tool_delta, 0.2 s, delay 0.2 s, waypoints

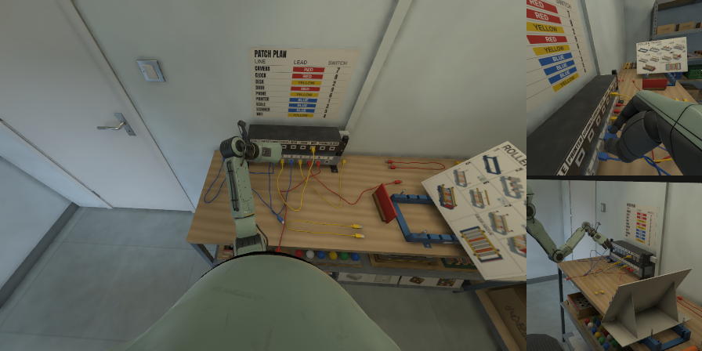R 39 582 616, 8 74 66, 99 0 -12, 2, tips 20 42 148, 21 71 150, 9 54 75, -14 52 67. Base. Head 2 51. Camera 768, 0 78 63, 100 0 0

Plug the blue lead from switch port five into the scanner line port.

R500511520500500500499t502513496i502486495m500500500r500500500 B500500500
